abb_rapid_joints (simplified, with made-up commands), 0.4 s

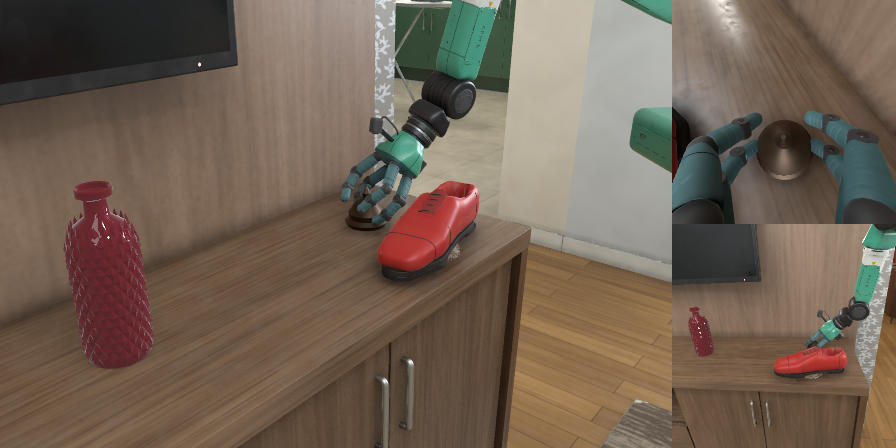R joints 18 54 113 127 35 -74, 642 -73 817, 64 27 -72, 39 -92 0, 46, tips 18 -31 146, 18 31 146, -18 37 147, -18 -37 147. Torso joints 792. Camera 736 998 1231, -4 -92 -39, -100 5 -2
MoveAbsJ [18.4,53.8,112.7,126.7,34.8,-74.3], v10, fine, tool0;
g_MoveTo 46.5;
Set_thumb [18.3,-31.5,146.2];
Set_index [18.4,31.0,146.1];
Set_middle [-18.4,37.0,146.9];
Set_ring [-18.4,-37.0,147.1];
Set_torso [791.5];

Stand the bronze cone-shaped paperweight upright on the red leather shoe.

MoveAbsJ [18.5,51.3,113.7,124.6,34.0,-72.3], v30, fine, tool0;
g_MoveTo 48.1;
Set_thumb [18.3,-32.0,146.3];
Set_index [18.4,32.2,146.2];
Set_middle [-18.4,25.1,145.8];
Set_ring [-18.4,-25.6,145.4];
